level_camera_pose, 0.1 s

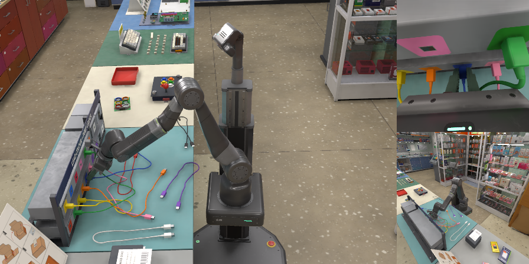R -500 1166 1472, -60 80 0, 0 0 100, 15. Base. Camera 1228, -2 54 84, 100 3 0
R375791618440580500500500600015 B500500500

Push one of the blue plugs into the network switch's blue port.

R375791618441580500499500600028
